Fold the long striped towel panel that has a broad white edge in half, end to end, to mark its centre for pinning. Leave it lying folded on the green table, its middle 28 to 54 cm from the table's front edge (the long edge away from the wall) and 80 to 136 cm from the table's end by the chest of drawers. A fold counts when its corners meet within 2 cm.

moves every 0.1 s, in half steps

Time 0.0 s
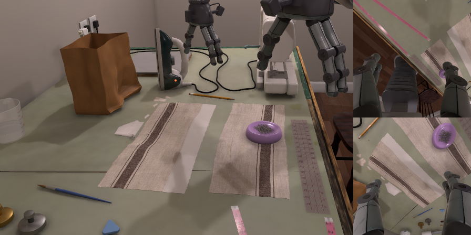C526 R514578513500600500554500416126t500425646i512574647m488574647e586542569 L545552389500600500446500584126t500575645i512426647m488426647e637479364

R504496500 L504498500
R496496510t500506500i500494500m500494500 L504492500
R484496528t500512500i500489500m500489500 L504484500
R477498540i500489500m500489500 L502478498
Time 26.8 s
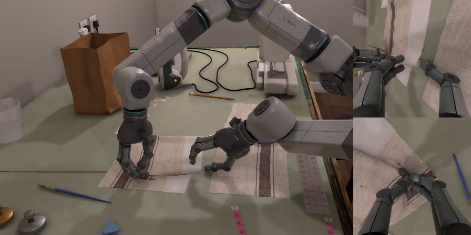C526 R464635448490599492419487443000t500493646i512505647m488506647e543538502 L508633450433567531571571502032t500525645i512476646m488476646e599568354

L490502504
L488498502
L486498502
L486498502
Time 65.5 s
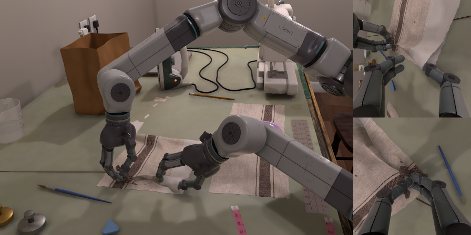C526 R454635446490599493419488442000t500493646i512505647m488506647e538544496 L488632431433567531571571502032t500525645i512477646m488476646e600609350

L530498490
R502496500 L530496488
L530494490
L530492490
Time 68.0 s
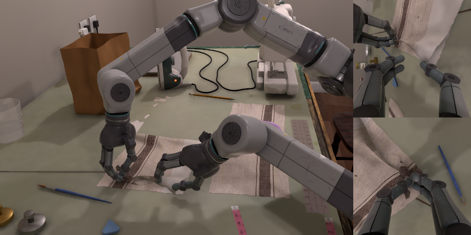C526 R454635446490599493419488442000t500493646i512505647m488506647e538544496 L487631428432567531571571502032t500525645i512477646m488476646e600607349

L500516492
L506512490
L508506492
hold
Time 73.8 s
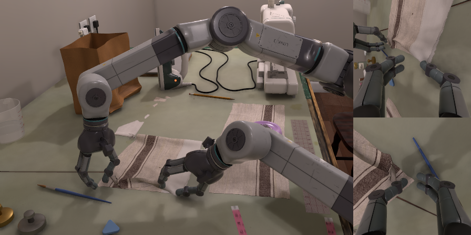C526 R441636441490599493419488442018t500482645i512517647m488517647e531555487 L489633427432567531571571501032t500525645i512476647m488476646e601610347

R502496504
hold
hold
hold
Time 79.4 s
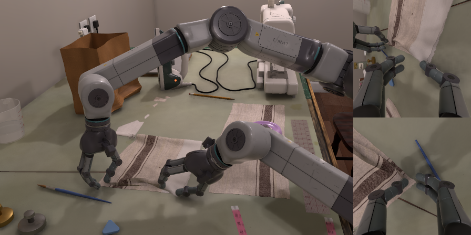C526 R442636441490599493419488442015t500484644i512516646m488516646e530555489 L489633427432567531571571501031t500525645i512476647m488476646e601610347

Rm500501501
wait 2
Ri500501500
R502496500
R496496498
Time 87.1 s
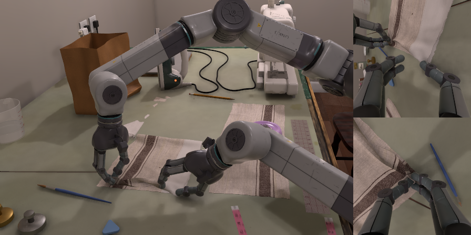C526 R449636444490599493419488442000t500494646i512506648m488505647e534550496 L489633427432567531571571501032t500525645i512476647m488476646e601610347

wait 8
Lt500503501
hold
hold
hold
hold
hold
R500496500
R496498500 Lt500504502
R494498500
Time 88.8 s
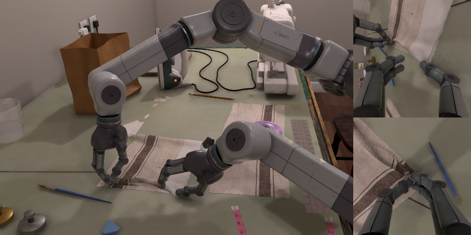C526 R448636444490599493419488442000t500494646i512506648m488504647e534551495 L489633427432567531571571501031t500525646i512476647m488476646e601610347

R494498500
R494498498
R494498498
R496496500
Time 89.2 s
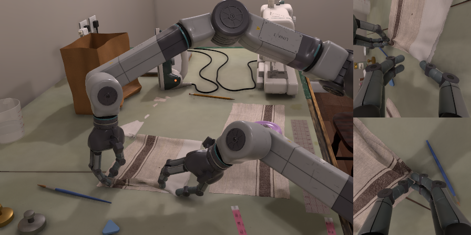C526 R446636444490599493419488442000t500494646i512506648m488504647e533552494 L489633427432567531571571501031t500525646i512476647m488476646e601610347

R500496500
Lt500504500
hold
Rm500491496
Rt500507496i500494497m500496497
Rt500496498i500504498m500505498
Rt500488499i500511499m500512499
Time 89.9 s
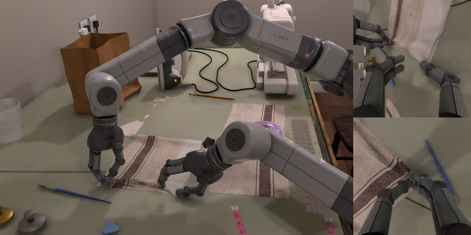C526 R446636444490599493419488442000t500494646i512506647m488505647e532552494 L489633427432567531571571501032t500525645i512476647m488476646e601610347

Rt500487500i500512499m500513500
hold
hold
Rt500499500m500501500
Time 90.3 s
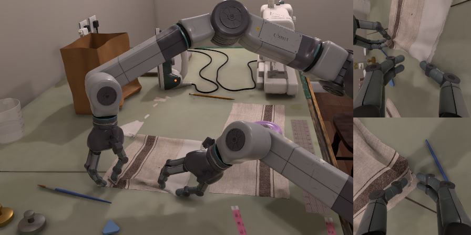C526 R446636444490599493419488442019t500482646i512518646m488518647e532552494 L489633427432567531571571501032t500525645i512476647m488476646e601610347

hold
R498496496
R494496494
R492496490
R492496490i500499500
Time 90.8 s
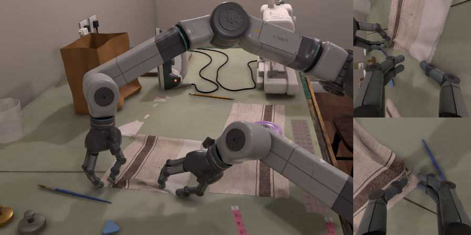C526 R445636443490599493419488442019t500482646i512518646m488517646e532554492 L489633427432567531571571501032t500525645i512476647m488476646e601610347

R492496490
R492498492
R492496492
R492496492
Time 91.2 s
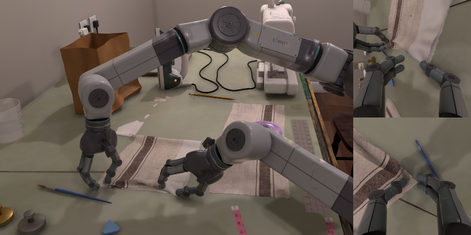C526 R442636441490599493419488442018t500482646i512517646m488517646e530556489 L489633427432567531571571501032t500525645i512476647m488476646e601610347

R492496492
R494496492 Lt500503501
R498498494
hold
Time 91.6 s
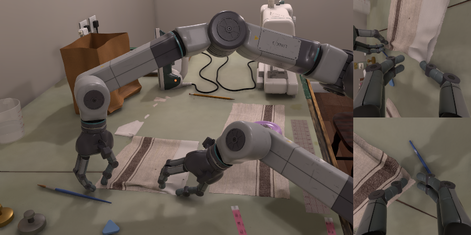C526 R440636439490599493419488442018t500482646i512517646m488517646e529558486 L489633427432567531571571501031t500525645i512476647m488476646e601610347

hold
hold
R500492498
R498490496
R494490492
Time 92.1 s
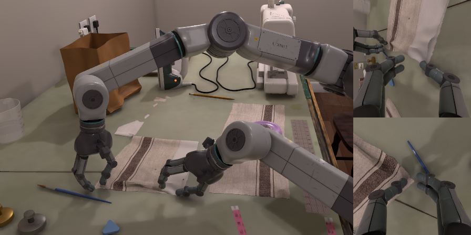C526 R439635439490599493419488442018t500482646i512517646m488517646e529558486 L489634427432567531571571501031t500525645i512476647m488476646e601610347

R494496492e486534480
R494500490e484542482
R494502494e488540484
R498500496 Lt500504502
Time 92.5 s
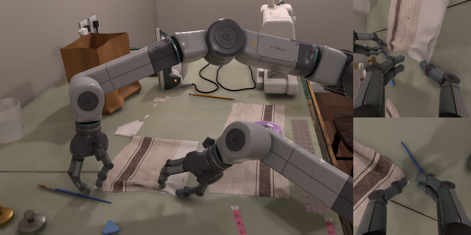C526 R437636437490599493419488442018t500482646i512517646m488517646e528563484 L489633427432567531571571501031t500525645i512476647m488476646e601610347

hold
hold
hold
R506490500 L500498500
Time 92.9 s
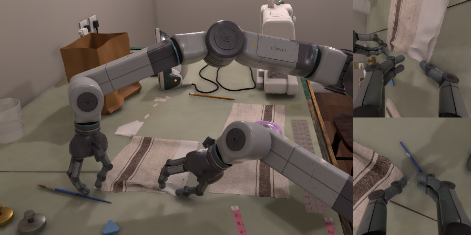C526 R437636437490599493419488442018t500482646i512517646m488517646e527563484 L489633427432567531571571501031t500525646i512476647m488476646e601609347

R508484498498500504500 L500494500502500500500t500504500
R512480498496500506500 L502492500
R516482498496500506500 L502490502
R518486496496500506500 L504490502t500502500
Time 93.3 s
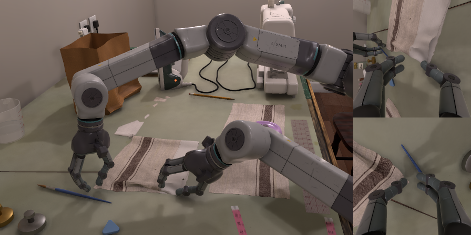C526 R438633436487599491420484443018t500482646i512517646m488517646e529559487 L489633427433567531571571502034t500527646i512476647m488476646e601609347

R522490492494500508500 L504490502t500499500
R528490490492500510500 L504492504t500498499
R532490490492500512500 L502492508t500497499
R532492490492500510500 L504494510
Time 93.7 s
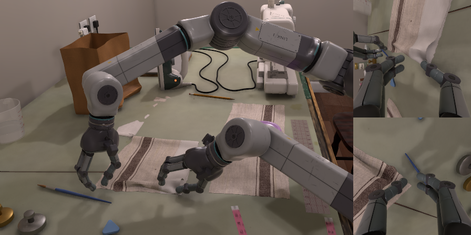C526 R443632434480597486421476444018t500482646i512517646m488517646e532553494 L489632428432567531571571502033t500526645i512476647m488476646e601609348

R532496488494500508500e510480506 L504496510t500499500
R528502490496500506500e512476494 L502500508
R526506490496500504500e510478488 L502502504
R520506494e504490488 L504502502
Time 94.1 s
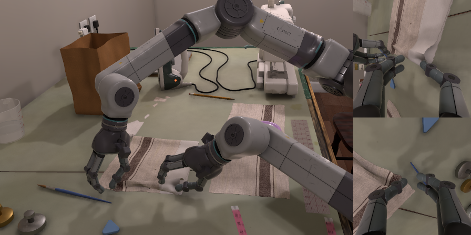C526 R448633432475595483422470445018t500482646i512517646m488517646e536546496 L489632429432567531571571502032t500525645i512476647m488476646e600609349

R514510498 L504504502
R508512498 L502506500
R504510500
R504504500 L504500500
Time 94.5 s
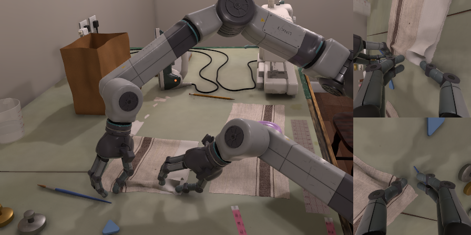C526 R450636431475595482422470445018t500482645i512517646m488517646e536546496 L489633430432567531571571502032t500525645i512476647m488476646e600610349

hold
hold
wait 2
R500498498t500498501 L502498498
R498498496 L500498494t500502501
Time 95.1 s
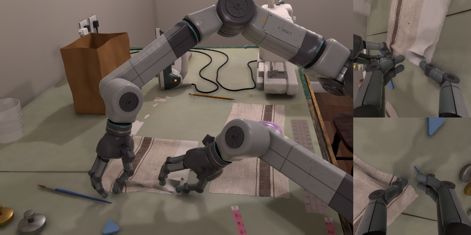C526 R450636431475595482422470445017t500483645i512517646m488517646e536546495 L489634430432567531571571502031t500524645i512476647m488476646e600610349

R496498496t500497501 L500498492
R496500496 L502498492
R498500496 L502498494t500503501
R498500498 L502498494
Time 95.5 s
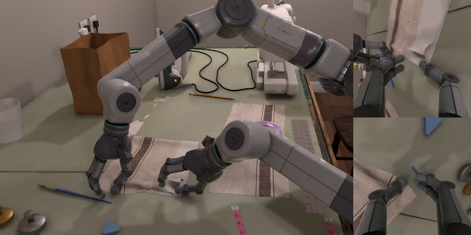C526 R448636430475595482422470445018t500482645i512517646m488517646e535547494 L489634428432567531571571502030t500524645i512476647m488476646e601610348

R496500498 L500498494
R496500498500500502500 L500498494t500504501
R498500498
L502498496
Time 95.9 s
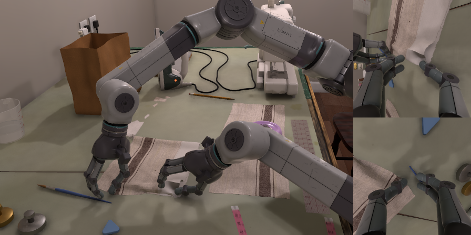C526 R447636430475595482423469445018t500482645i512517646m488517646e535548494 L489634428433567531571571502031t500524645i512476647m488476646e601610348

hold
Lt500505501
hold
R502500500
R500500500
R498500502
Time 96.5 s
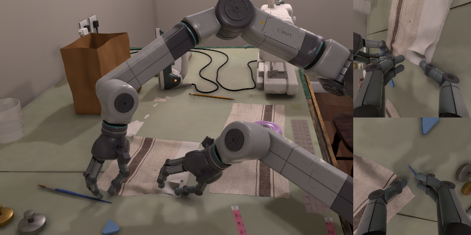C526 R447636430475595482423469445018t500482645i512517646m488517646e535548494 L489633427432567531571571502031t500524645i512476647m488476646e601610348

R498498502
R498498502 L502496500
R498498502 L502492500t500506500
R498498502 L500488500
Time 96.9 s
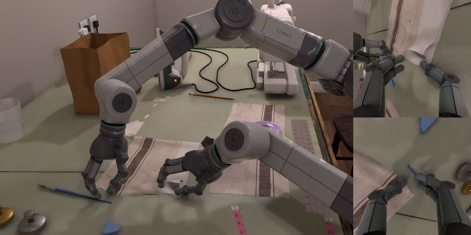C526 R446636430475595482423469445018t500481645i512517646m488517646e534548493 L488633427432567531571571502032t500526646i512476647m488476646e601610348

L502484500
R500498500 L504478500e496484502
R500498500 L504476498t500497500
L506474496t500496500
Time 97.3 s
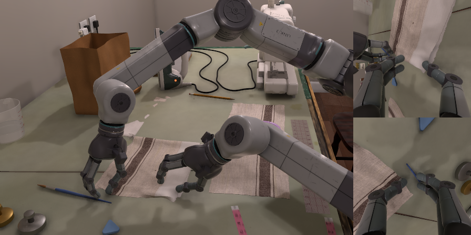C526 R445636430475595482423469445019t500481646i512517646m488517646e534548493 L488630427432567531571571502036t500530646i512476647m488476646e600607347

L508476496t500496500
L506482498
hold
Lt500499500
hold
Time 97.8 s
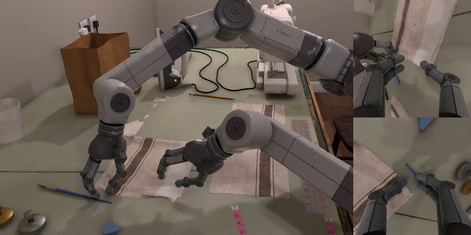C526 R445636430475595482423469445019t500481645i512517646m488517646e534549493 L489627427432567531571571502032t500525645i512476647m488476646e600606347

Rt500499500
hold
hold
Rt500500501 L502498498
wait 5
R502494500t500498500 L506500504
R502488500 L508502510498500500500
R502482500 L510504514
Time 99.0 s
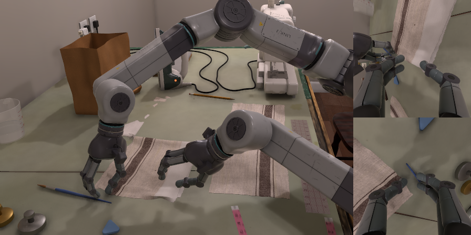C526 R445635430475595482423469445019t500481646i512517646m488517646e534548493 L489628428433567531571571501032t500525645i512476647m488476646e600607347

R504476500t500500499 L512504514
R506472502t500501500 L512510514
R508470504 L510512514
R508470508 L508514512
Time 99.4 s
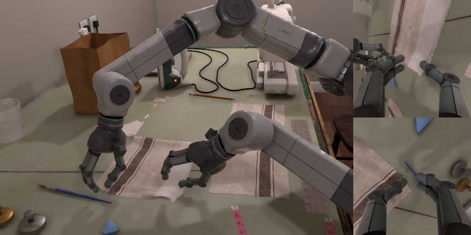C526 R445630431475595482423469445019t500481646i512517646m488517646e536546494 L491630430433567531571571501032t500525645i512476647m488476646e600608348

R510470512 L506514508
R512472514 L504512504
R514474514 L504510502
R512482510 L504506500
